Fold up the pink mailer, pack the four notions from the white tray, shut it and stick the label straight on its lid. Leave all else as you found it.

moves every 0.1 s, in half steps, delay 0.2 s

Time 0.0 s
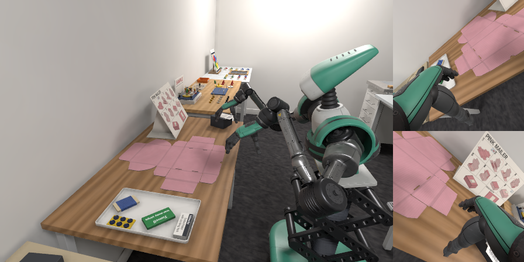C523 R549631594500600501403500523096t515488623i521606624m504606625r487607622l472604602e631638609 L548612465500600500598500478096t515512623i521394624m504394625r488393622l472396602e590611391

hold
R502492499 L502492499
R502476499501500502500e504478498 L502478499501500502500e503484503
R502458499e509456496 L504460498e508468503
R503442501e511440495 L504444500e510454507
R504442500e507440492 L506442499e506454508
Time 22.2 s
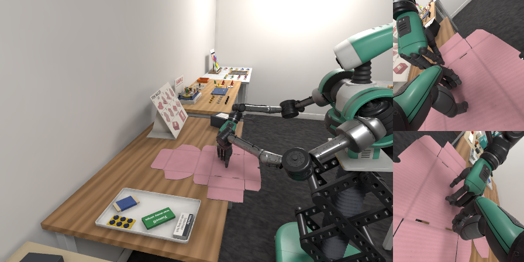C523 R543650547480597510458501409000t515539624i521549625m504549625r488551622l472553609e637611591 L540659519499600500485499401044t515483624i521424625m504423625r488424622l472421609e589610435

R490500529497534493500t500497500i500508500m500508500r500507500l501506500
R489498532496540491500t500496500i500511500m500509500r500507499l500506500
R489498532496540491500i500507499l500506500
R487498533496540491500t500494501i500508500m500506501r500506500l500507500 Lm500498501
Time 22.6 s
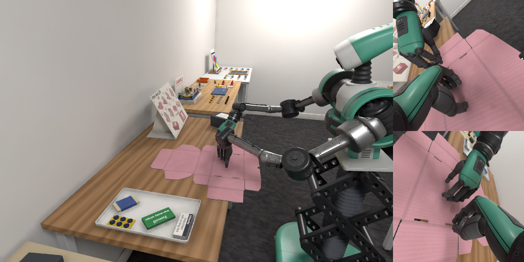C523 R542649552486598512440502420004t515537624i521555625m504556625r488556622l473558609e638611592 L540659519499600500485500401044t515482625i521424626m504423626r488424622l472421609e589610435

R488498535498538490500m500505500r500505500l500506500
R489498534498538490500t500494500i500506500m500506500r500506500l500506500
R489498532496538491500r500505500l500504500 Li500483500m500499501
R489500532496540491500t500495500i500505500m500505500r500506500l500505500
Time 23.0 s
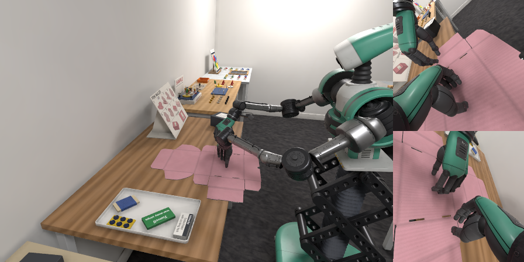C523 R541648557495599512423504436016t515532625i521562625m504562625r488562621l472564609e638611592 L540659519499600500485500401044t515482625i521424626m504423626r488424622l472421609e589610435

R489500534498538490500
R488498535498538490500t500495500i500505500m500505500r500505500l500505500
R489498534498538490500t500496500i500504500l500504500
R489498532496540491500t500495500i500505500m500505500r500505500l500505500 Lm499499501
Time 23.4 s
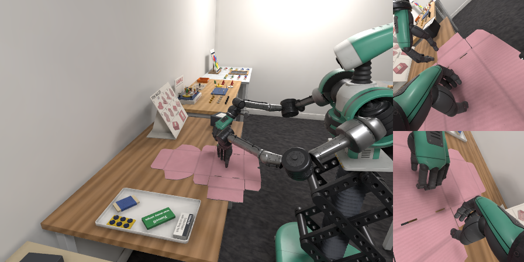C523 R540647564505599510408509462027t515526624i521568625m504568625r488569621l472570609e637610593 L540659519499600500485500401044t515483625i521424626m504423626r488424622l472421609e589610435

R489500532496540491500
R488500535496538491500t501495500i500505500m500505500r500505500l500505500
R488502535498538490500t501496500
R489504534498538490500t500494500i500505500m500505500r500505500l500505500 Lt499503500
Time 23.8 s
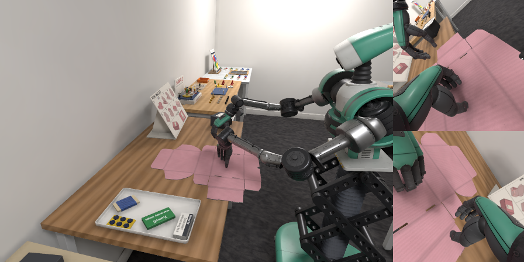C523 R539646569512599505402513485036t514522624i521573625m504573625r488574621l472575609e636609592 L540659519499600500485500401044t515483625i521424626m504423626r488424622l472421609e589610435

R490516531498536490500t500496500
R490532529498530492500t500495500i500504500m500504500r500504500l500504500
R492548520497522495500 Li500483500
R493558512
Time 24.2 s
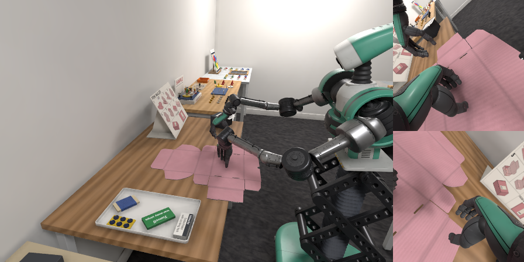C523 R538648576520598498403520513048t515515624i521578625m504579625r488579621l472581609e633608590 L540659519499600500485500401044t515483624i521424626m504424625r488424622l472421609e589610435

R495548504e503506496 Lm500499500
R495528503
R495510503
Li501483500
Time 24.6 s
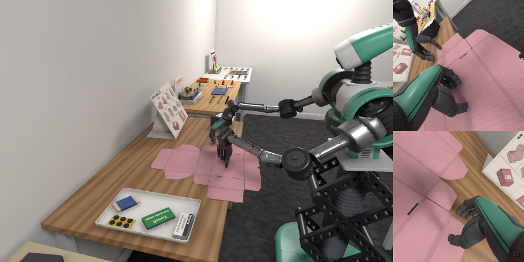C523 R538656577520598496404521517052t515513624i521580625m504580625r488580621l472582609e634610589 L540659519499600500485499401044t515483624i521424625m504423625r488424622l472421609e589609435

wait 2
Li500483500
R495506503 Lm499500501
R491508504
hold
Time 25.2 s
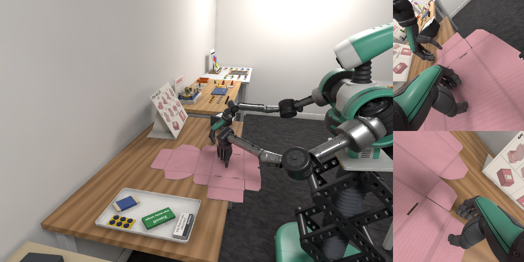C523 R538656577520598496404521517052t515513624i521580625m504580625r488580621l472582609e634610589 L540659519499600499485499401044t515483624i521424625m504423625r488424622l472421609e589609435

hold
Li500486500
Lt500496500i500498501m500501501
Lt501491499i500503500m500502500
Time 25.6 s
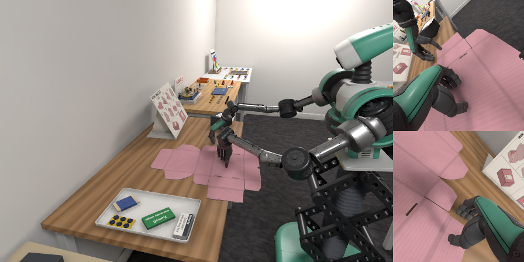C523 R538657577520598496404521517052t515513624i521580625m504580625r488580621l472582609e633610589 L540659519499600499485499401045t515483624i521423625m504424625r488424622l472421609e589609435

R496508500 Lt501488499i500506500m500502500
R496514497 Lt501488499i500505500
R498518496501500497500 Lt501489499
R497516499 Lt500492499i500504500
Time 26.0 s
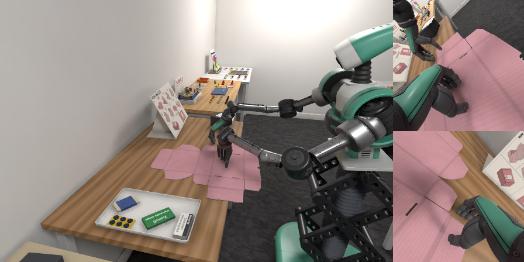C523 R538658577520598496404521517052t515513624i521580625m504580625r488580621l472582609e633610589 L540659520499600499485498401043t515482624i521424624m504425625r488424622l472421609e589609436

R502514499 Lt500496499i500503500
R508514498 Lt500498500i500502501m500499501
R513512498i501501500 Lt500499500i500501501
R513512498 L500542491t500500501
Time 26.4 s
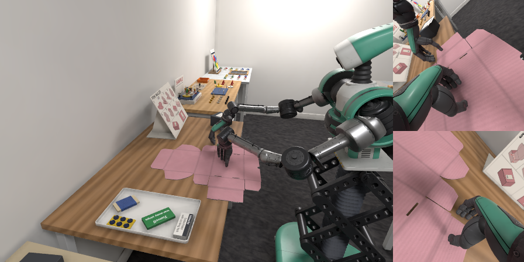C523 R538658577520598497404520517052t515513624i520580625m504580625r488580621l472582609e634610588 L540659520499600499485499401040t515480624i521425624m504426624r488424622l472421609e589609436

R512512501 Li500500501
R512512501i500498501
R510512502i500497501 Lt500501500
R510512502 L499544489
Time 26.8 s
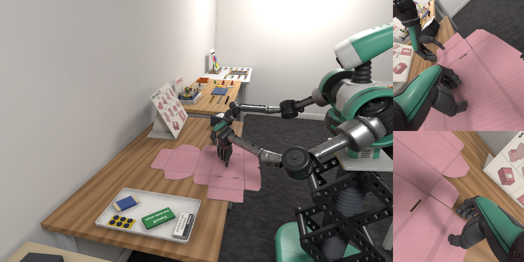C523 R540658576520598497403520517053t515513624i521582625m504580625r488580621l472582609e636611590 L540659520499600499485499401040t515480624i521425625m504426625r488424622l472421609e589609436

R510514502i500495500
R512514501 Li500499501m500498501
R510514502i500496500
R507514501i499495500
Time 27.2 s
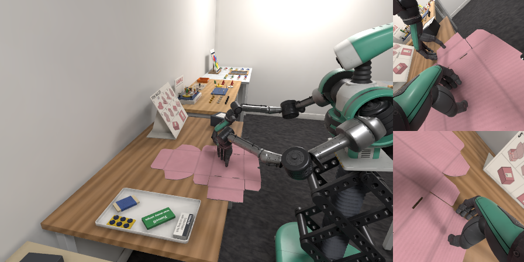C523 R542658576519598497403519517054t515513624i521582626m504582625r488580621l472582609e638612591 L540659520499600499485499401040t515480624i521425625m504426625r488424622l472421609e589609436

Rm499495500 Lt500501501
hold
Rm500494500
R504514503i500494499m500493500
R497510504m500492500 L499538489
R488504503498500492500i500493499 L499534489t500502500
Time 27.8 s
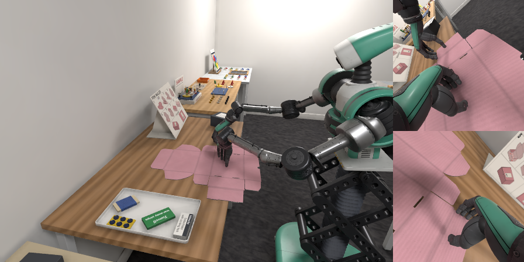C523 R543657576519598497403519517055t515513624i521582626m504584625r488580621l472582609e639612591 L540659520499600499485499401040t515480624i521425625m504426625r488424622l472421609e589609436

R480502505m500492500 L499528489
R476504505 L500522491
R481504502i500501500 L500520491
Ri500504501m500503500 Lt500502500m500498500
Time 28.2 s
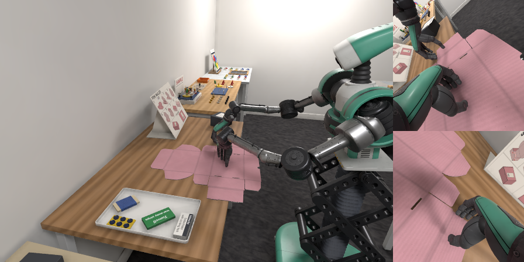C523 R540658577522597496404522516048t515513624i521575625m504576625r488580621l472582609e635610589 L540659520500600499485499401041t515481624i521424625m504425625r488424622l472421609e589609435

Rm500505500
Ri500504500
hold
hold
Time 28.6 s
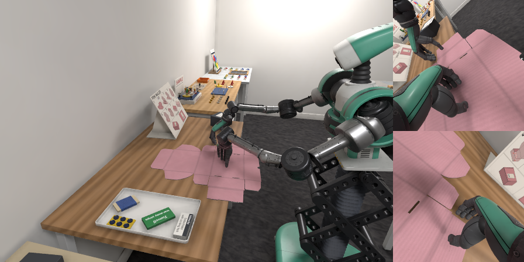C523 R539658577522597496404522517052t515513624i521579626m504580625r488580621l472582609e634610589 L540659520500600499485499401044t515483624i521423625m504424625r488424622l472421609e589609435

R498502501i500502500 L498502501500500500500
hold
hold
hold
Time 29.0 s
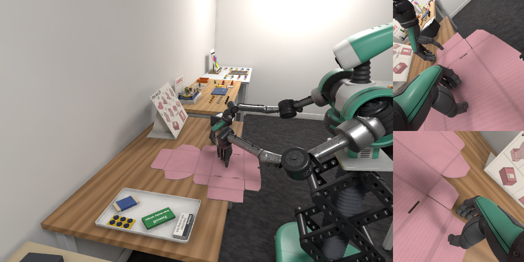C523 R539658577522597496404523516052t515513624i521580625m504580625r488580621l472582609e634610589 L540659520500600500485500401044t515483624i521424626m504424625r488424622l472421609e589610435

hold
hold
R501504497501500502500
R503506496 L499504498
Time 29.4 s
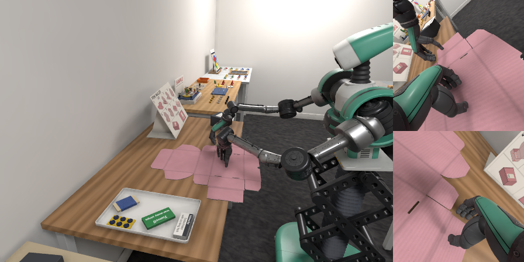C523 R539658577522597496404522516053t515513624i521581625m504580625r488580621l472582609e634610589 L540659520500600499485499401044t515483624i521424625m504424625r488424622l472421609e589609435

R504506498501500502500
Ri500500501 L499506498
R506506499
R508506498
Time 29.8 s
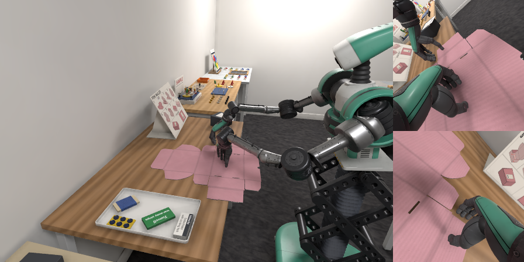C523 R539658577520598497404521517053t515513624i521581625m504580625r488581621l472582609e635611589 L540659520500600499485499401044t515483624i521424625m504424625r488424622l472421609e589609435

R513508498i501499500
R513508500i501498500
R515508499i501497500
R515508499
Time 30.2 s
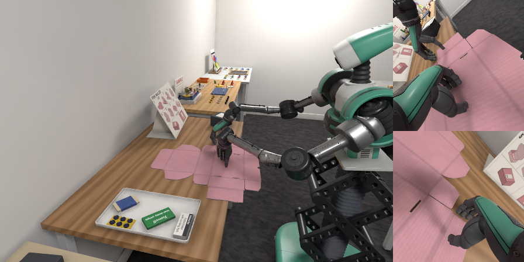C523 R540658577520598497403520517054t515513624i521583626m504580625r488580621l472582609e636611590 L540659520500600499485499401044t515483624i521424625m504424625r488424622l472421609e589609435

R515508499i500497500
R515508499i500497500
R515508499i499496499
R515508499
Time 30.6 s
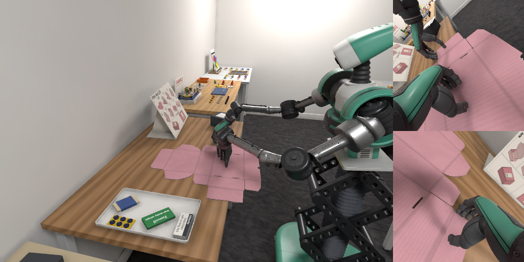C523 R543658576519598497403520517054t515513624i522582626m504581625r488581621l472582609e639612591 L540659520500600499485499401044t515483624i521424625m504424625r488424622l472421609e589609435

L500504500
R507508501i500497500m500499500 Li500499500
Rm500498500
Li500498500
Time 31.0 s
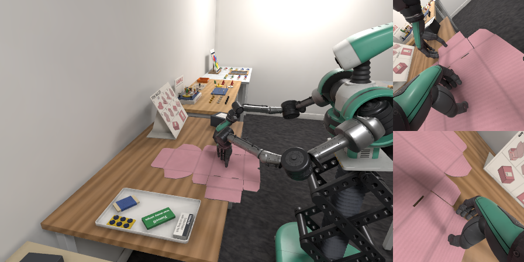C523 R544658576519598497403520517053t515513624i521580625m504581625r488581621l472582609e640612592 L540659520500600499485499401044t515483624i521425625m504424625r488424622l472421609e589609435

R504508500
R506508499m500498500
R511508499
R513508498m500497500 Li499498500
R513508498 Li499497500
R512508497i500499500
R512508497 Li500497501
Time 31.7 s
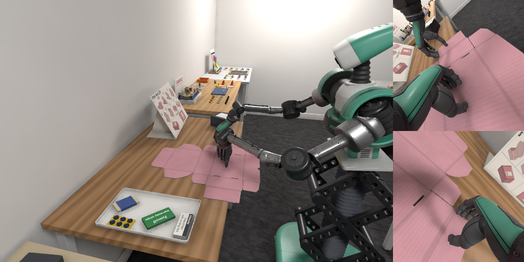C523 R545658576519598497403520517052t515513624i521579625m504580625r488580621l472582609e641613593 L540659520500600499485499401044t515483624i521425625m504424625r488424622l472421609e589609435

R510508498 Lm500500501
Ri500500501
hold
hold
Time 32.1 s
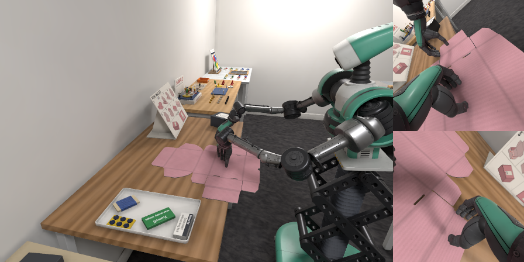C523 R547658576519598497403520517052t515513624i521580625m504580625r488581621l472582609e642613593 L540659520500600499485499401044t515483624i521424625m504424625r488424622l472421609e589609435

R504480498498488510500t500501500i501499500 L503484496i500497500m500499500r500499500
R501456497500474522500 L510464493t500501500i500496500l500499500
R496450497501462535500 L527460487i500499500
R496470497502456541500t500501500m500501500r500499500 L545476479m500499500r500499500
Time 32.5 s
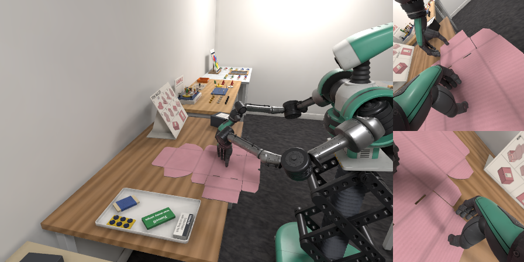C523 R547654576512599498401512509050t515513624i521579626m504579625r488581621l472582609e646612596 L541656519500600499485499401046t515483624i521421626m504423626r488423622l472421609e589609433

R495486498502454546500i500501500l500499500 L553492472i500502500l500499500
R493492499502454546500 L551496471502502499500t500501501i500501500m500499500r500499500l500499500
R493494499502452546500 L552496473
R494496501502452546500t500501500i500499500 L552496473t500501500i500499500m500499500r500499500l500499500
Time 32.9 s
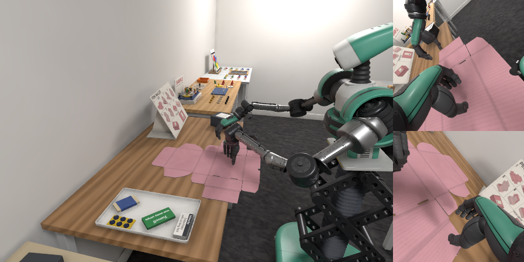C523 R545649575486599500403486481050t515514624i521579626m504579625r488580621l472582609e654612600 L549652515499600499485499401047t515484624i521422626m504422626r488422622l472420609e591610426

R495494503501456544500m500499500 L550496474
R493496503502460541500 L546498476i500500499
R492496502501462539500r500499500 L544498477t500501500i500499500m500499500r500499500l500499500
R490496498501460539500e496554455 L544498477499502498500
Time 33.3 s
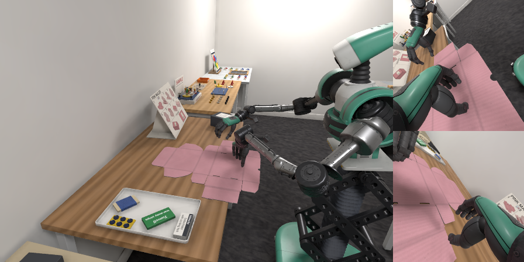C523 R542647575455589491425457449049t515515624i521578626m504579625r488580621l472581609e662611604 L560652509499600500485499401049t515485624i521422625m504421626r488421622l472419609e596612415

R490496498502456541500t500501500l500499500e483564437 L544502477t500501500r500498500l500499500
R490496498502454546500 L541508478t500501500
R488494499503452547500m500499500 L532518483i500499500m500499500l500499500
R488496499503452547500 L520528491t500501500
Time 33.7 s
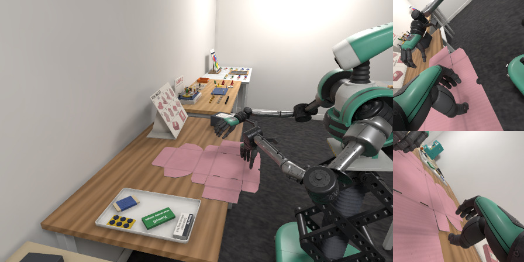C523 R539646575436573476457441432048t515515624i521578626m504579625r488579621l472581609e659621594 L569652505500600499484499401050t515486624i521420626m504421626r488420622l472418609e600613408

R488494499504458540500 L507532497501500502500
R493496499502476523500 L502532499503500505500
R497498499502492508500 L502530499504500514500
L506530499508500525500
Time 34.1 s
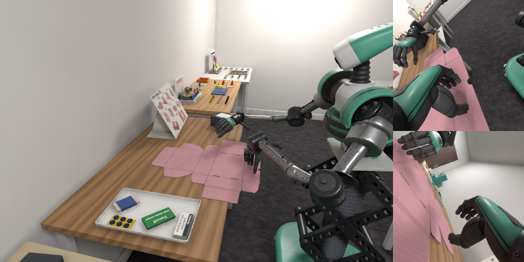C523 R537645574428556459493435424048t515516624i521578626m504578625r488579621l472581609e649621588 L572657503499600500484499401052t515486624i521420626m504420626r488419621l472417609e602614406

L508530498510500535500
L507532497509500538500
L504526498508500531500
L502514499505500520500
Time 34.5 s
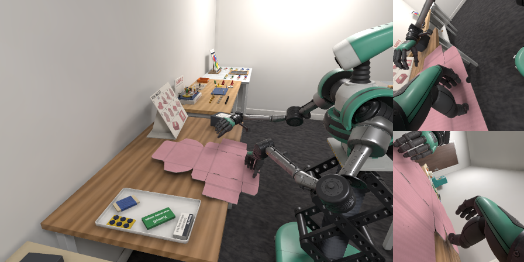C523 R537644574428555458495435424048t515516624i521578626m504578625r488579621l472581609e647621588 L572664503477597505483502401052t515487624i521420626m504420625r488419621l472417609e609616401

hold
hold
hold
hold
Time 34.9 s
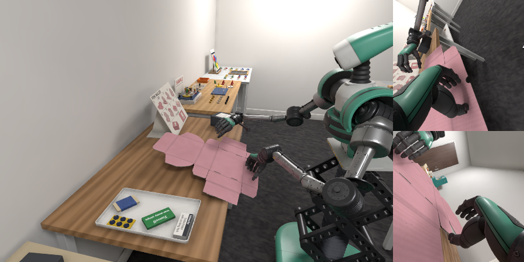C523 R537645574428555458494435424048t515516624i521578626m504578625r488579621l472581609e647621588 L572666503469595507483502401052t515487624i521420626m504420625r488419621l472417609e611616399

hold
R502498499
R505494497
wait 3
R488510494
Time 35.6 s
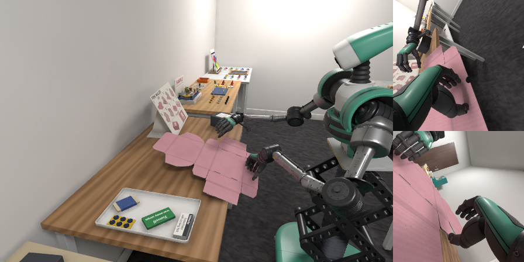C523 R538644574428555459494435424048t515516624i521578626m504578625r488579621l472581609e648621588 L572666503469595507483502401052t515487624i521420626m504420625r488419621l472417609e611616399

R477520489
R470526483
R470526483501500502500
R473524484
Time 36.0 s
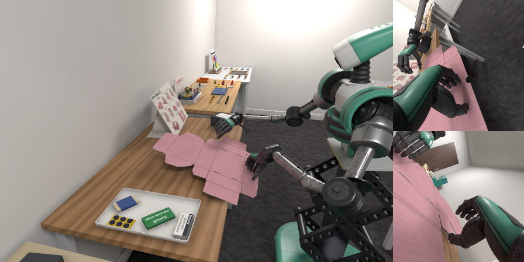C523 R535647572428555458494435424048t515516624i521578626m504578625r488579621l472581609e643620586 L572666503469595507483502401053t515487624i521420626m504420625r488419621l472417609e611616399

R473522486
R483514493
R492506497
hold
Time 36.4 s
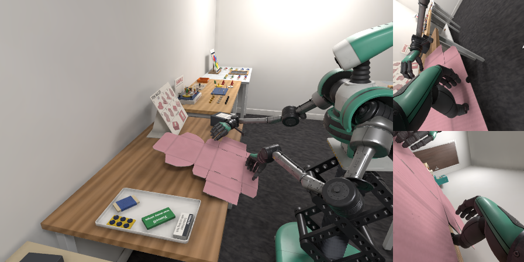C523 R530651570427554458495435424048t515516624i521578626m504578625r488579621l472581609e637618582 L572666503469595507483502401053t515487624i521420626m504420625r488419621l472417609e611616399

R502500499498500501500t500503500i500497500m500497500r500497500l500498500
Rt500505500i500494500m500495500r500495500l500496500
R500500500m500495500
Rt500504500i500494500m500495500r500495500l500496500
